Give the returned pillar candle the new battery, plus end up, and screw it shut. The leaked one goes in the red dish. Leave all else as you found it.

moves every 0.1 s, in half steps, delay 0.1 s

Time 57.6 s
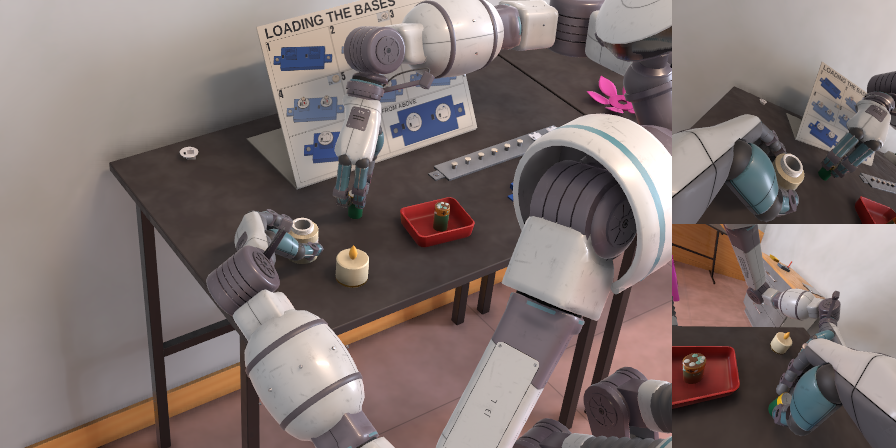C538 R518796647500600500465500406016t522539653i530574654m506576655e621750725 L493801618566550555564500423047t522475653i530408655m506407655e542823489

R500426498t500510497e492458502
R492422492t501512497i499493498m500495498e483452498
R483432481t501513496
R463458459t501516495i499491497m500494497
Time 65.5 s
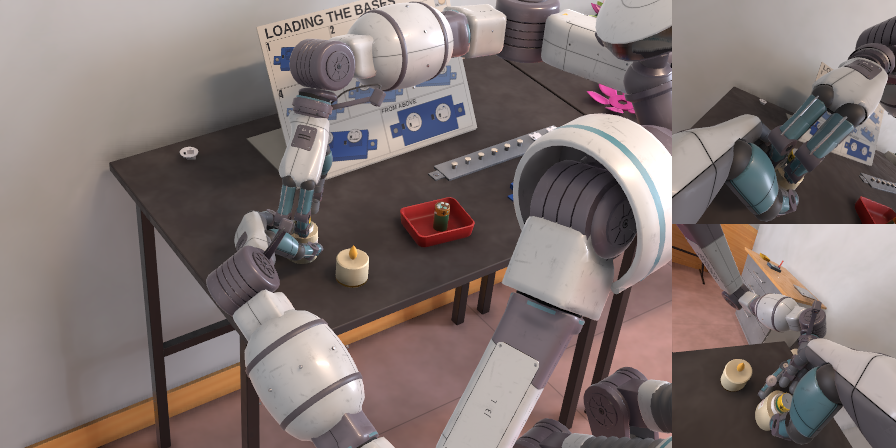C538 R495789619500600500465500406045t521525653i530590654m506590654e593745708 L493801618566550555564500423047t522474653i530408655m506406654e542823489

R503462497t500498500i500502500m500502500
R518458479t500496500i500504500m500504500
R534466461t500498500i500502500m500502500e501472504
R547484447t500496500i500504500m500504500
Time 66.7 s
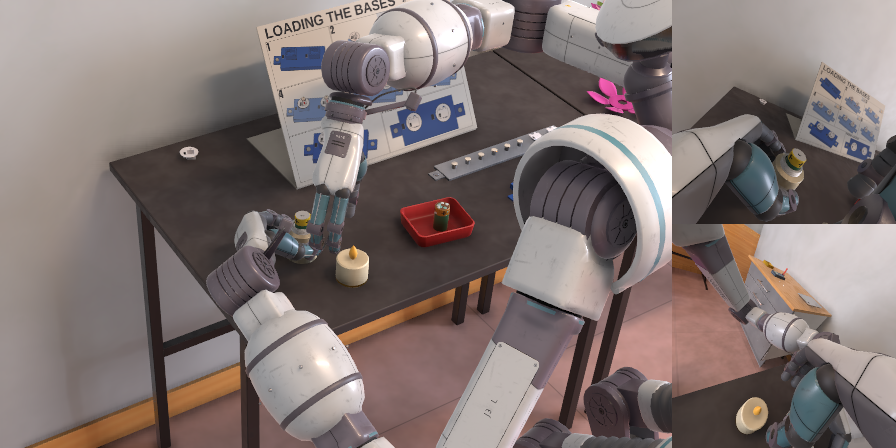C538 R508782604500600500466500406074t521511653i530605654m506605654e593740708 L493801618566550555564500423047t522474653i530408655m506406654e542823489

R528536506t501500500e523512517
R535552508m500499500e527524520
R532560507t500503500i500497500m500498500
R521560503t500504500m500499500
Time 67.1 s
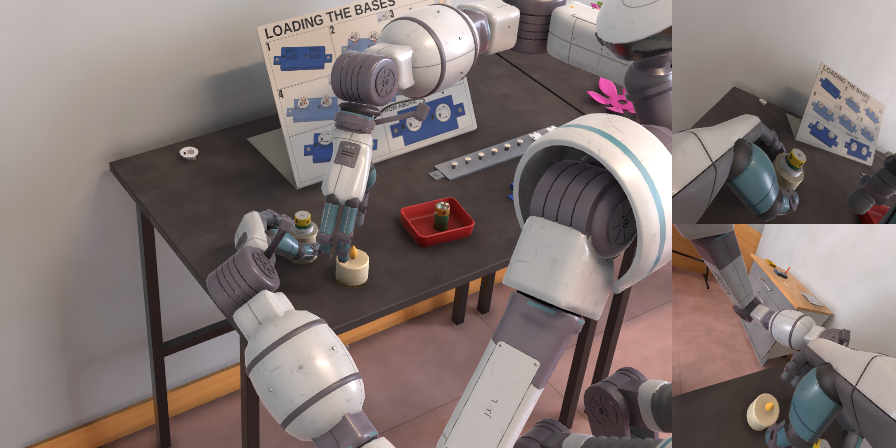C538 R513789605500600500466500406075t522510653i530605654m506605654e597742711 L493801618566550555564500423047t522474653i530408655m506406654e542823489

R509554502t500509500i500494500m500498500
R502542500t500502500i500498500m500497500
R500530500t500505500i500496500
R500516500t500498500i500501500
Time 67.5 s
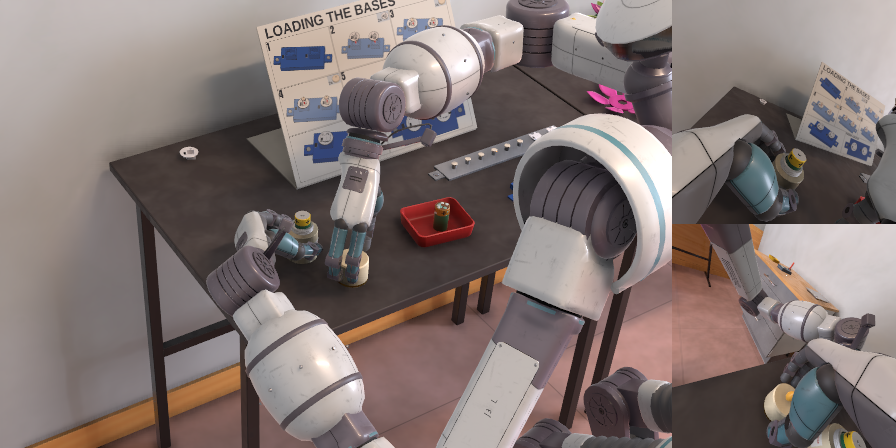C538 R516800606501600500466500406065t522517653i530600654m506603654e599750712 L493801618566550555564500423047t522474653i530408655m506406654e542823489

hold
Lt502472493i499517496m501508498
Rt500501500i500498500m500498500
Rt500506500i500494500m500495500
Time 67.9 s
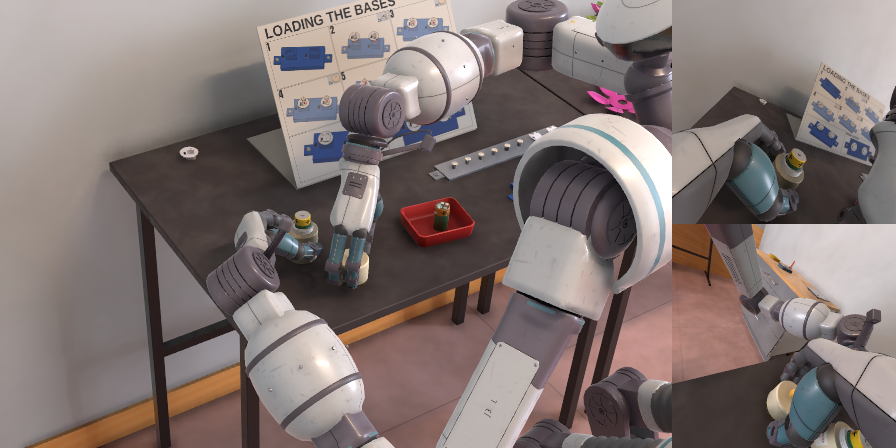C538 R516802606500600500466500406066t522515653i530601654m506601654e600751712 L493801618566550555564500423047t522474653i530408655m506406654e542823489

Rt500509500i500490500m500492500
Rt500504500i500495500m500490500
Rt500503500i500496500m500495500
Rt500503500i500496500m500496500
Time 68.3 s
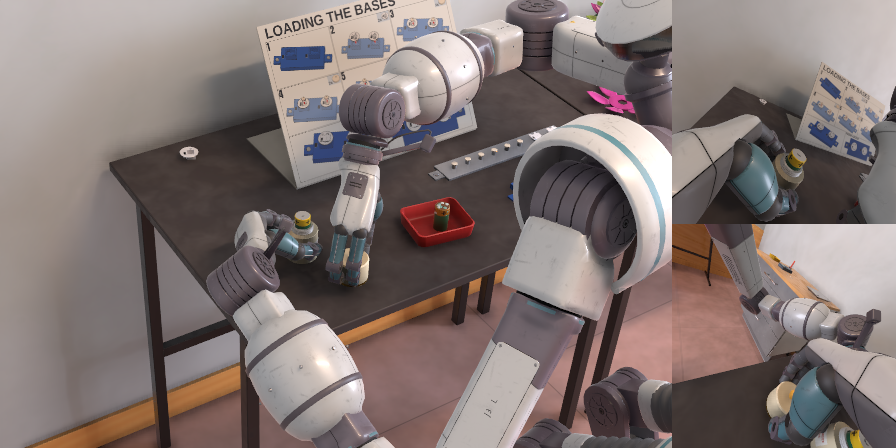C538 R516802606500600500466500406051t522522653i530593654m506594654e600751712 L493801618566550555564500423047t522474653i529408655m506406654e542823489

Ri500498500m500499500
Rt501513498i500493499m500496499
Rt501523495i500487497m500492497
Rt501524494i500486497
Rt501523495i499485497m501489497
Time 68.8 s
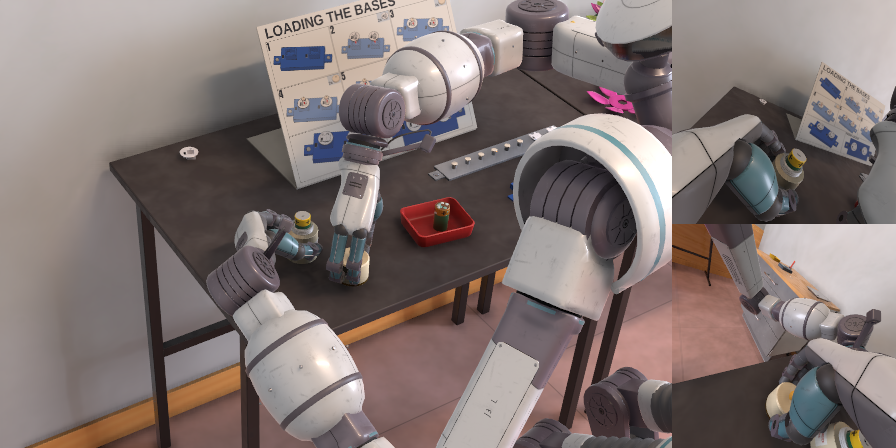C538 R516802606500600500466500406046t522525653i530590654m505592654e600751712 L493801618566550555564500423047t522474653i529408655m506406654e542823489

Rt501520496i499486498m501490498
Rt501519496i499487498
Rt501517497i500489498m500491498
Rt501515497i500491498m500493498
Rt500513498i500492499m500494499
Rt500512498i499493499m501494499
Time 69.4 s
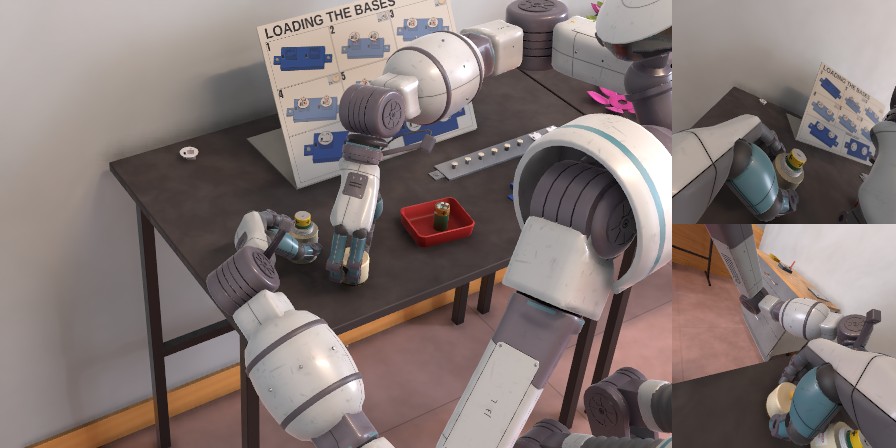C538 R516802606500600500466500406046t522524653i530590654m505591654e600751712 L493801618566550555564500423047t522474653i529408655m506406654e542823489

Rt500511499i499494499
Rt500510499
R498496500t500509499i500495499m500495499e498490500
R498480500e499480502
R498458500i500496499
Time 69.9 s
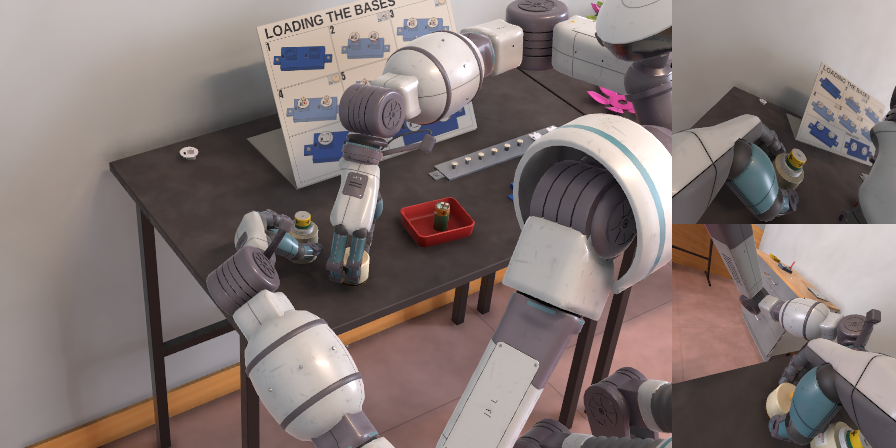C538 R516802606501600500466500406047t522523653i530589654m506591655e600750712 L493801618566550555564500423047t522474653i529408655m506406654e542823489

R498438500t500509499
R493426504
R475428516e489460497
R457434527e486462493
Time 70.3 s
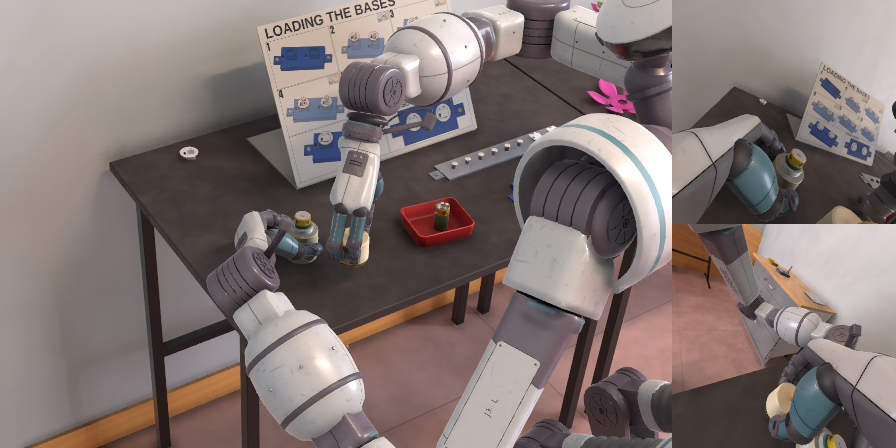C538 R515790606500600500466500406047t522523653i530590654m505591655e598744712 L493801618566550555564500423047t522474653i529408655m506406654e542823489

R439446537e481472488
R430458544e475480481
R429472546e477488481
R436484542
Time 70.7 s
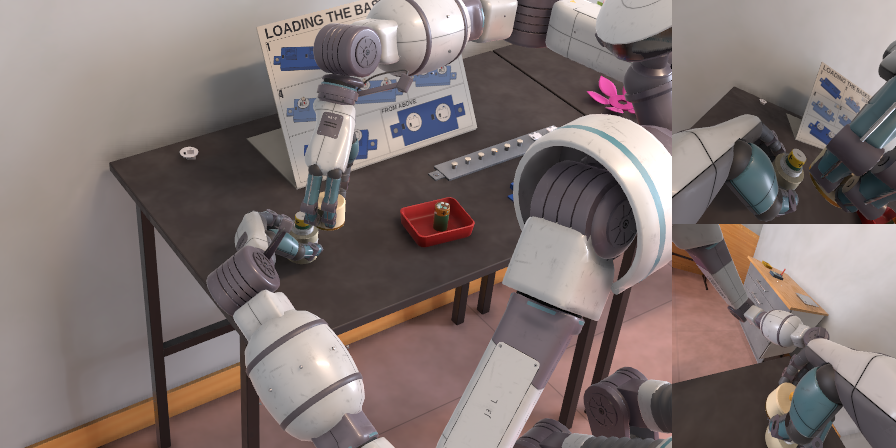C538 R503778614501600500466500406047t522523653i530590654m505591655e594738710 L493801618566550555564500423047t521474653i529408655m506406654e542823489

R461514524
R486540510
R499544502
R500532500
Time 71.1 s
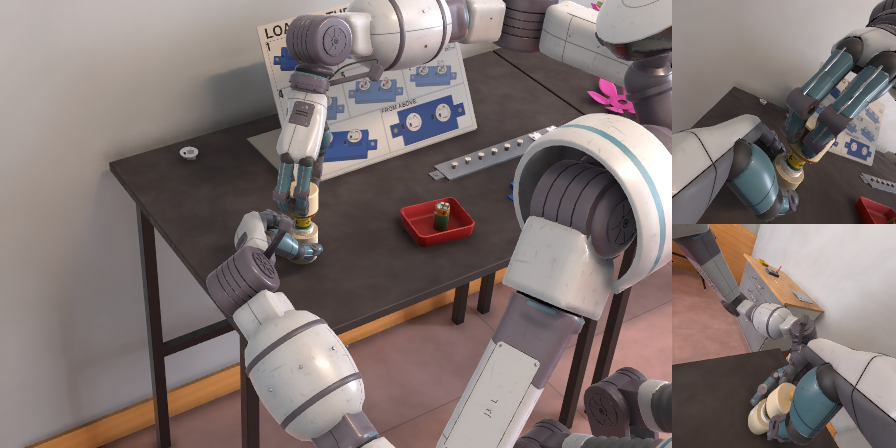C538 R494780620501600500466500406047t522523653i530590654m505591655e591740707 L493801618566550555564500423047t521474653i529408655m506406654e542823489

R500514500
hold
hold
R503504497
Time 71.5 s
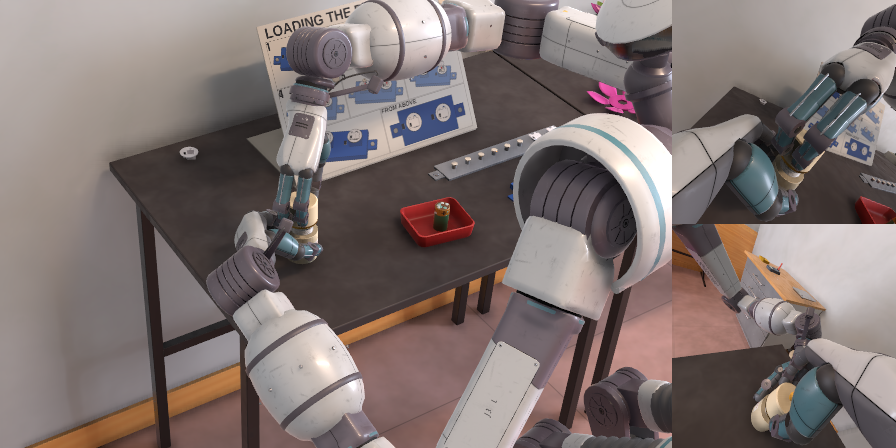C538 R494784620501600500466500406047t522523653i530590654m505591655e592742707 L493801618566550555564500423047t521474653i529408655m506406654e542823489

R505508495e503496503
R503510497
R500508500
R500508500
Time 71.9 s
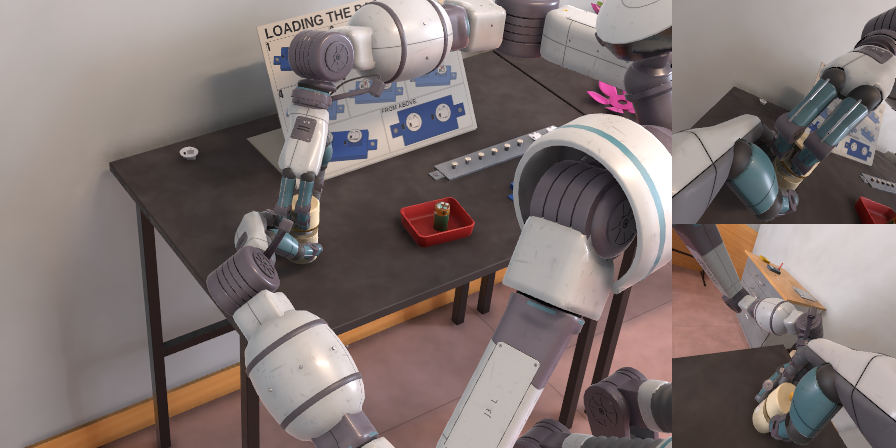C538 R495785619500600500466500406047t522523653i530590654m505591655e592742707 L493801618566550555564500423047t521474653i529408655m506406654e542823489

R500506500
R500504500
R500504500500504500500
R500504500500526500500
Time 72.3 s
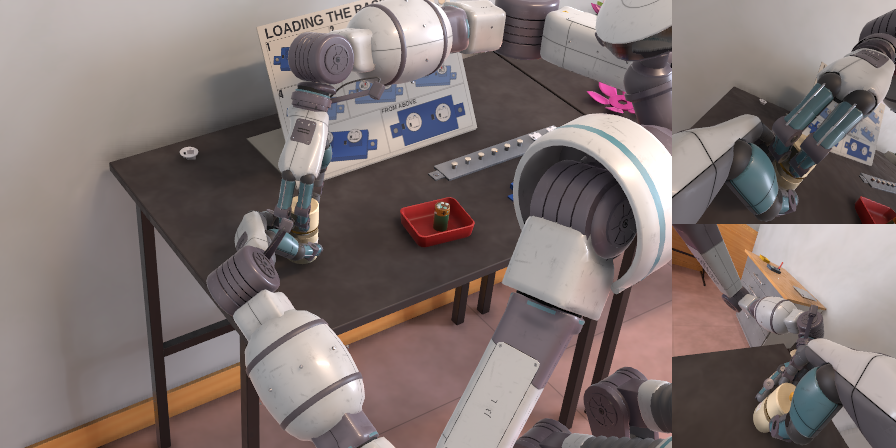C538 R495786619500600500466500406047t521523653i530589654m505591655e592743707 L493801618566550555564500423047t521474653i529408655m506406654e542823489

R500504498500552500500
R501504498500566500500e529454528
R501504498500570502500t501510499m501495499
R500504498500570502500e515472513
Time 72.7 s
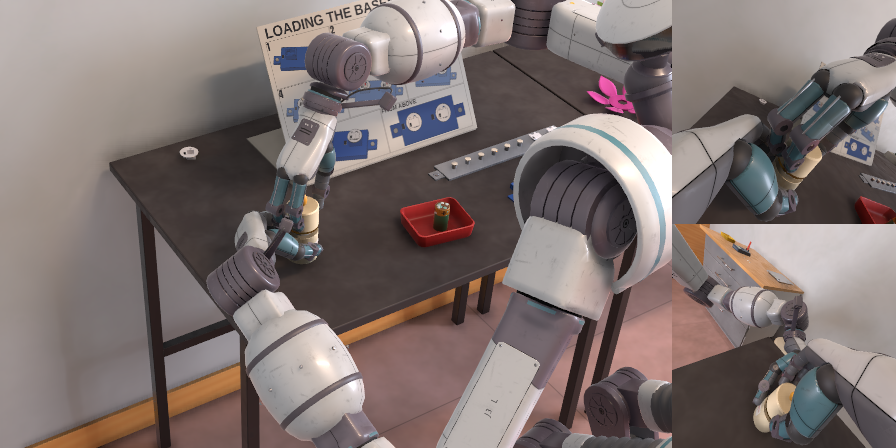C538 R494786619501600500438501422046t521523653i530589654m505591655e596737711 L493801618566550555564500423047t521474653i529408655m506406654e542823489

R500504500500570500500
R500506500500572500500
R500506498502572501500
R500504498502576501500
